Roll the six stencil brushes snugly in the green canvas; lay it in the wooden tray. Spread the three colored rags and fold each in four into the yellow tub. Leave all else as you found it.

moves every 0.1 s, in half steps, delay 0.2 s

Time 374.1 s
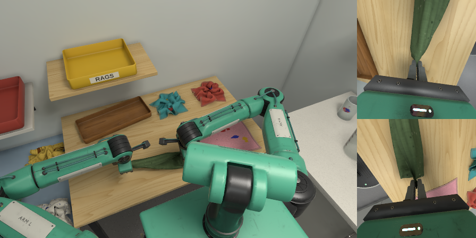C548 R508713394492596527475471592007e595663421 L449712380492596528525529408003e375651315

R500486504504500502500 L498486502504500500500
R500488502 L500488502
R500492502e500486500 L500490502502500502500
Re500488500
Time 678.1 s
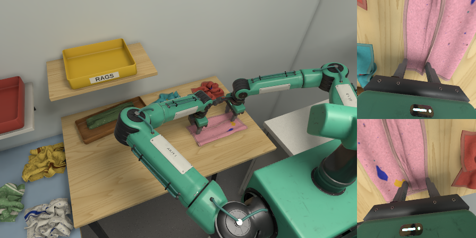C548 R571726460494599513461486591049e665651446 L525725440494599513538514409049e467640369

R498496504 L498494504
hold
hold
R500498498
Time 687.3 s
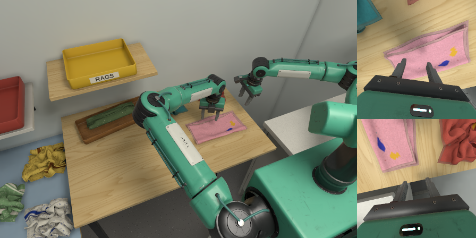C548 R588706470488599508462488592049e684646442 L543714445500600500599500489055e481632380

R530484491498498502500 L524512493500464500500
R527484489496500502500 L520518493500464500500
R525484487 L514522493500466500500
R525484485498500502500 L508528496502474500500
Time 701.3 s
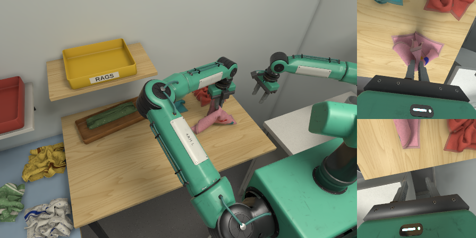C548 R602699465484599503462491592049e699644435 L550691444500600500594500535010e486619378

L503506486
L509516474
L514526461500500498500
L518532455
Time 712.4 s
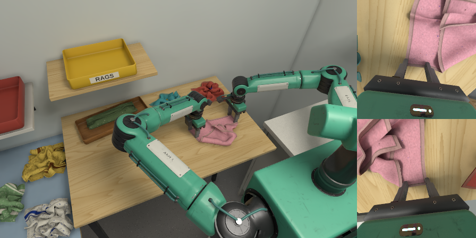C548 R575728458501600499461502592047e664654447 L522727434500600500552500415046e464645367

R502502498500500500497 L500504498500500500497
hold
R502504498498500500497 L500504498500500500497
hold
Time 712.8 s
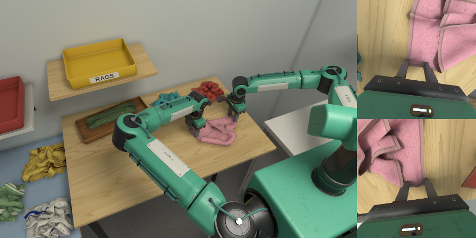C548 R574728458501600499462501592042e664654447 L522727434499600500552500415041e464645367

R502504498500500500497 L500502496500500500497
hold
R502502496500500500497 L500504498500500500497
hold
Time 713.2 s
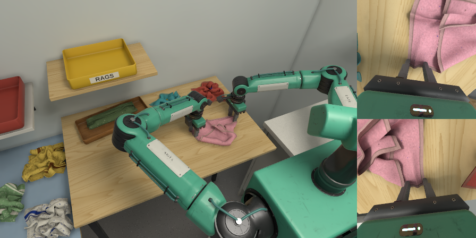C548 R574728458500600499462501592036e665654447 L522727434500600500552500415035e464645367

R502504498500500500497 L500504498500500502497
hold
R502504498500500500497 L500504498500500500497
hold
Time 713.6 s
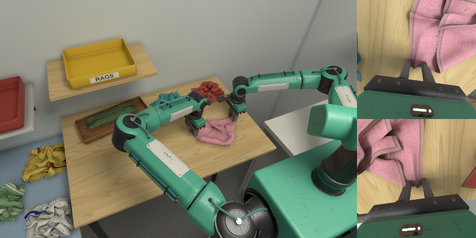C548 R574728458500600499462501592030e665654447 L522727434499600500552500415030e464645367

R502504498498500498497 L500504498500500500497
hold
R502504498500500500497 L500504498500500500497
hold
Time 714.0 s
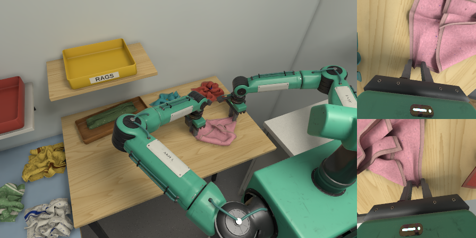C548 R574728458500600499462501592025e665654447 L522727434500600500553500415024e464645367

R502504498500500500497 L500504496500500500497
hold
R502502498500500500497 L500504498500500502497
hold
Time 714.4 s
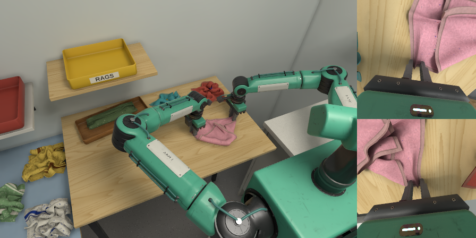C548 R574728458500600499462501593019e665654447 L522727434500600500553500415019e464645367

R502504498500500500497 L500504498500500500497
hold
R502504498500500498497 L500504498500500500497
hold
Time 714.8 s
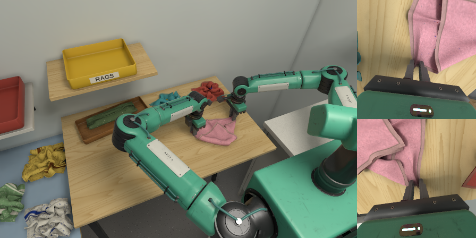C548 R574728458500600499462501593014e665654447 L522727434499600500553501415014e464645367

R502504500500500500497 L500504498500500500497
hold
R502504498500500500497 L500504496500500500497
hold
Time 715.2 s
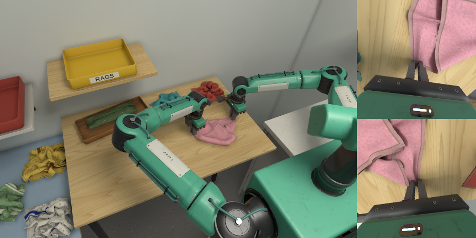C548 R574728458500600499462501593009e665654447 L522727434500600500553501415009e464645367

R502502498500500500497 L502504496500500500497
hold
R502504498
hold
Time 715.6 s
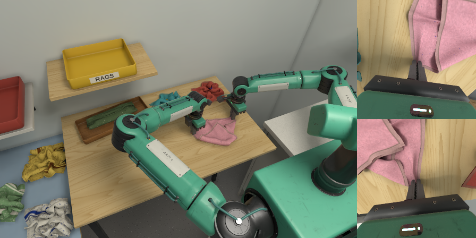C548 R574728458500600499462501593002e665654447 L522727434500600501553501415002e463645367

hold
R502502498500500498507 L500502498500500500507
L500504498
R502504498
hold
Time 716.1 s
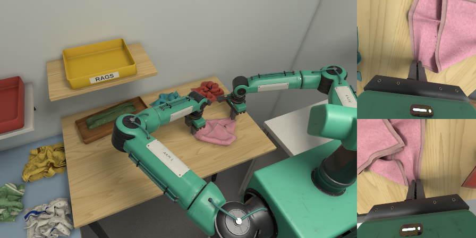C548 R574728458500600499462501593003e665654447 L522727434500600501553501415002e463645367

hold
R502488498500500500492 L500488498498504500492
R500470496 L498470498498506500500
R500448496 L496448500500508500500
R500434496 L494434500500510500500
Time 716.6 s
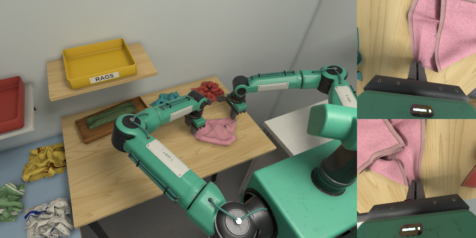C548 R575726458501600499462501593002e665654447 L522726434500600500551500414002e463645367

R500426498e502466498 L494428500498508500500e502466492
R500430498e502464496 L494430502500506500500
R500430500e500468496 L494432504500506502500
R500430502e498472496 L494432506
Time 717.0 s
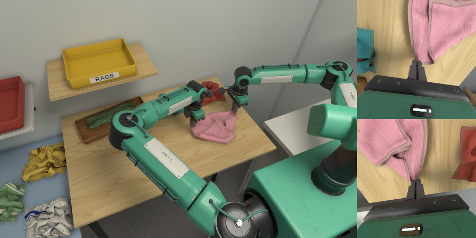C548 R574713458500600499462501593002e666648446 L521712435500600499546500411002e463639365

R498432502e496472496 L494430506500502500500
R498432504e494472496 L494432504500504500500
R496430504e492474496 L494430504500504500500
R496432504e492472494 L494430506500504500500
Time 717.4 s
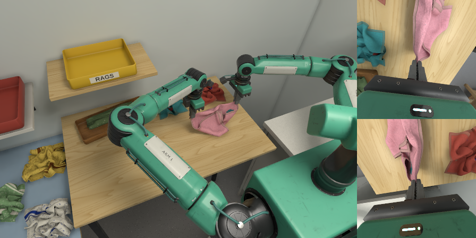C548 R574698459500600499462501592002e666641445 L519697436499600500544500410002e463632363

R498432506e492472494 L496430508
R498430508e490472495 L494432508500502500500
R496430510e486474495 L494432508500504500500
R496432508e486472493 L494432508500504500500
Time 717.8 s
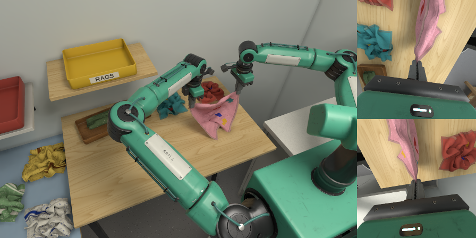C548 R573683460500600499462501592002e665634444 L518682438500600499541500409002e465626362

R496436508 L496436508
R496442508 L496442506500502500500
R496454506 L498452504500504500500
R498468504 L498468504
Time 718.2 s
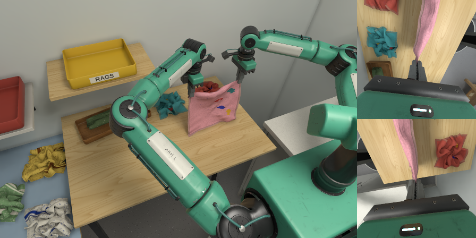C548 R572669463501600499462501592002e663628442 L517668440500600499539499408002e467620362

R500482502 L498482502
R500494500500500502500 L500494498
hold
hold
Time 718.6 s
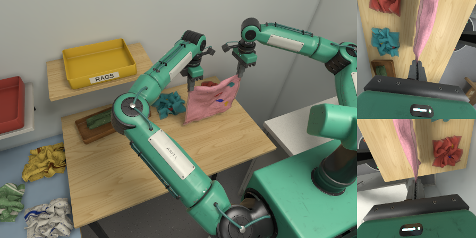C548 R572663464500600499462501592002e661625441 L516663441500600499538499407002e469618362

R502498496
hold
hold
hold
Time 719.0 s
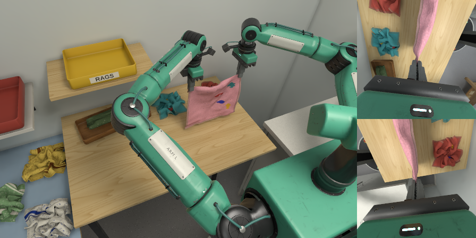C548 R572664464500600499462501592002e661625441 L516663441500600499538499407002e469618362

hold
hold
hold
hold
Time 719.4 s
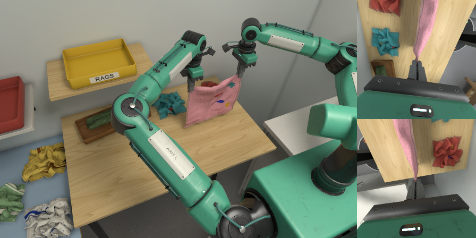C548 R572664464500600499462501592002e661625441 L516663441500600499538499407002e469618362

hold
hold
hold
hold
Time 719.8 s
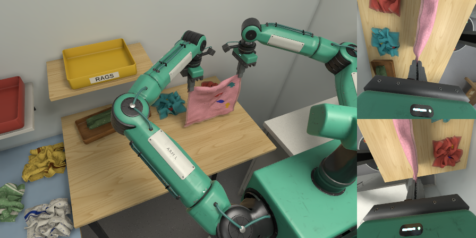C548 R572664464500600499462501592002e661625441 L516663441500600499538499407002e469618362

hold
hold
hold
hold
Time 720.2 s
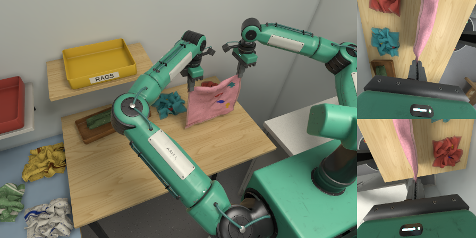C548 R572664464500600499462501592002e661625441 L516663441500600499538499407002e469618362

hold
R500500498 L500500498
R500508500 L500506500502500500500
R498516500502500500500 L498516502
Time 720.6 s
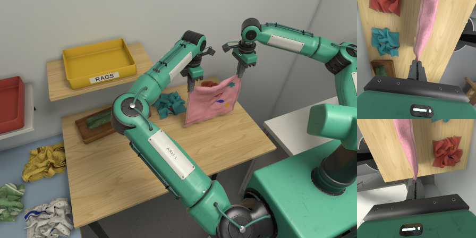C548 R572664464500600499462501592002e661625441 L516663441500600499538499407002e469618362

R498524500 L498526502
R500528498 L498530498e496510502
R504528492 L502526490502500500500
R507522482 L507520484
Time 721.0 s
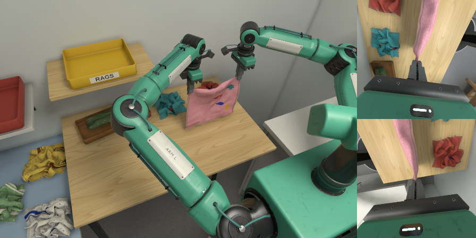C548 R571668464500600500462500592002e661627442 L516667442500600500538500408002e468620362

R511518471e510502500 L513520473
R512516467 L514518467
R514516465 L514516463
R514518463 L514518463
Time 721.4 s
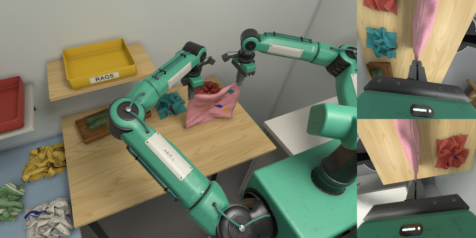C548 R573673460500600500462500592002e663629442 L517673438500600501538501408002e466621360

R514520467 L512520467
R512520469 L512520469
R511520471 L513520471e494504494
R511520471 L513520471e496500494
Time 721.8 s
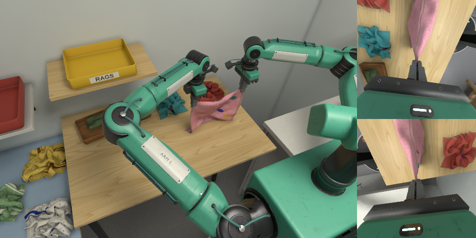C548 R576678454500600500462500592002e668630442 L520677431500600501538501408002e463623357

R513522473 L513520473
R513522473 L511520473
R511522473 L511522471
R511522473 L511522471
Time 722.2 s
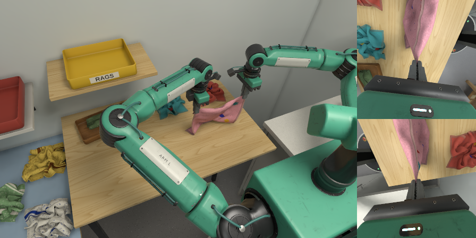C548 R578682448500600500462500592002e671632442 L523682426500600501538501408002e461623355

R511520473 L511522473
R511520473 L511522473
R511522471e506504500 L511522473
R511524473 L511524473
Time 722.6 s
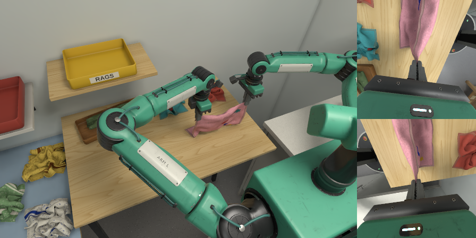C548 R581687443500600500462500592002e673635442 L525687420500600501538501408002e459625354

R511522473 L511524473
R511524473 L511522473
R511524473 L511522475
R511524475 L511524475
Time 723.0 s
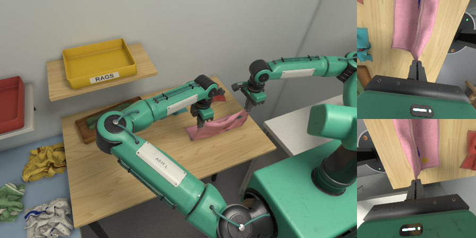C548 R583693437500600500462500592002e675636442 L527692415500600501538501408002e458627353

R511524475 L511524475e498506500
R511524475 L511524475e498504500
R509522478 L511522475
R509520480 L509522478
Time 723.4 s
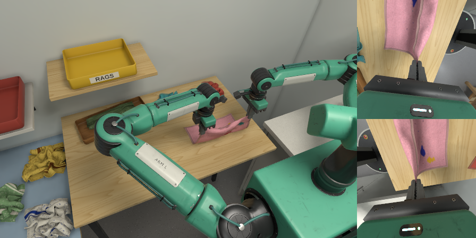C548 R585699432500600500462500592002e677638442 L529698410500600501538501408002e457629353

R507516484 L507516484
R505512488 L505510488
R502506492
L500502496
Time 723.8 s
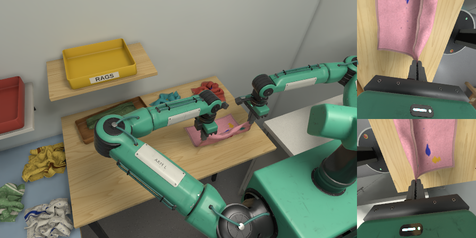C548 R587703428500600500462500592002e678640442 L531702406500600501538501408002e456630353

L500500498
hold
hold
R502498498
R500498500 L500498500
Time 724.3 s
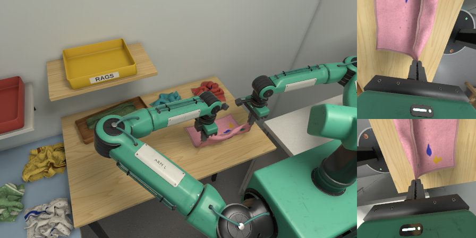C548 R587704428500600500462500592002e678641443 L531703406500600501538501408002e456631353

R496500506 L496500504
R493502512 L491502510
R489504521 L487504519498500500500
R487504525 L485504523
R487504527502498500500e486498503 L485506527
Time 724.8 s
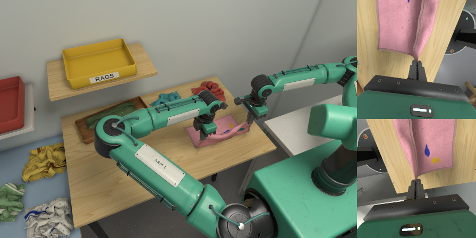C548 R585704430500600500462500592002e677641443 L529703408500600500538501408002e456631353

R487506527 L485506527
R487506527 L487506527
R489508527 L487508527e504504510
R489508527 L489510527e507504512
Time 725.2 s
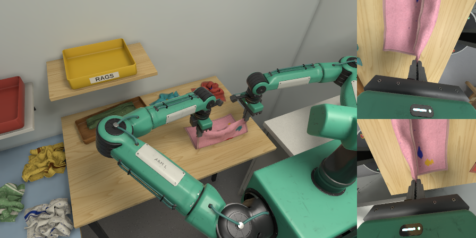C548 R582706436500600500461500592002e675642443 L526705414500600500538500408002e456633354

R489510527 L489510527e507510514
R489512527 L489512527e505510512
R489512527 L489512527
R489512525 L489512525
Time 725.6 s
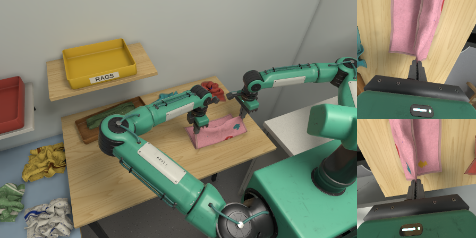C548 R580708443500600500461500592002e673643444 L523707420500600500538500408002e458634356

R489512525 L489512525
R489514527 L487514525
R487516529 L487516529
R487518527 L489518529
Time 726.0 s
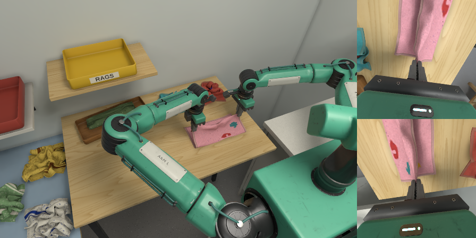C548 R577711449500600500461500592002e670645445 L521710426500600500538500408002e459636359

R489518525 L491520524
R495520518 L493520514
R498522508 L496522506
R500526498e492510502 L500526500e502510506
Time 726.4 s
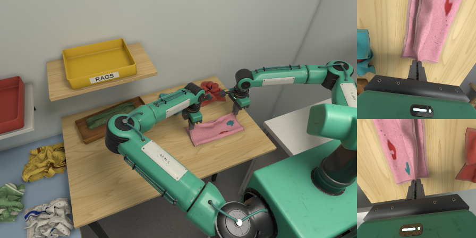C548 R575715455500600500461500592002e667648446 L518715432500600499538500408002e460640362

R502528494e490512502 L502528494
R504528490e494514502 L504526490
R505524488 L505524488
R505518488 L505518488
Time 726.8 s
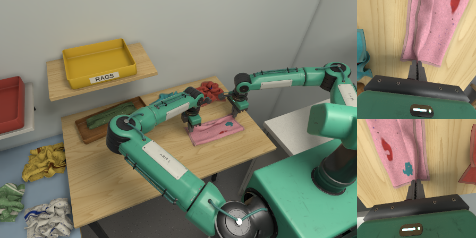C548 R575721455500600500461500592002e666650446 L518721432500600500538500408002e461642363

R504510492 L505512490
R502504496
hold
hold
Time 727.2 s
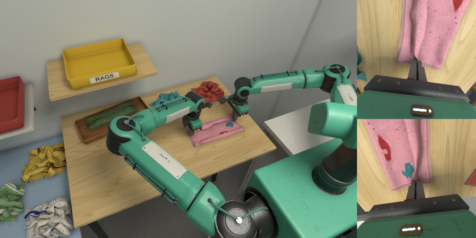C548 R575725453500600500461500592002e667652446 L519725430500600500538500408002e460643363

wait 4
R502504496 L500502498
R502508494 L500506496
R504510494498502500500 L502510496500500498500
R502510496 L502510496
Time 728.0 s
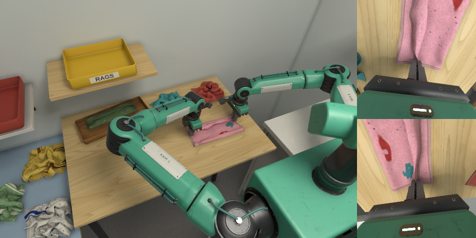C548 R576726453500600500461500592002e667653446 L519725430500600500538500408002e460643363

R502506498
hold
hold
R500502500500500498516 L500500500500498500516
R498500504 L498500506
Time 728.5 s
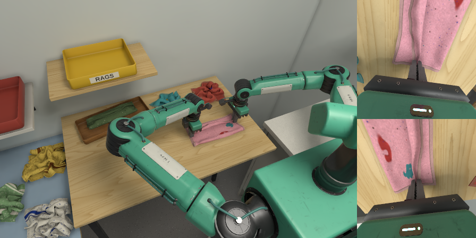C548 R576727452500600500462500592002e667654446 L519726430501600500538500408002e460645363

R496500510 L495500510
R496500510 L496500508
hold
hold
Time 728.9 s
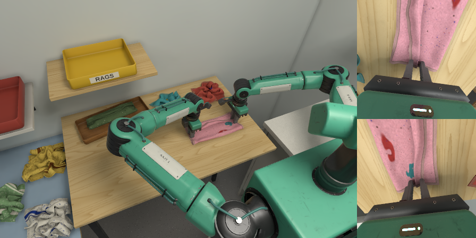C548 R575727453501600499462501592018e666654446 L519727431501600500539499408018e460645363

hold
R498500502500500500516 L500500502500502500516
R495500510 L496500508
R495498510 L495500510
hold
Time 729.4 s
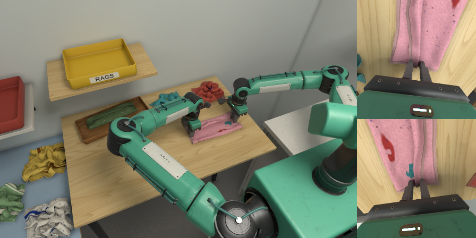C548 R575727454501600499462501592021e666654446 L518727432501600500539499408025e460645364

L500500500
R500500500
hold
hold
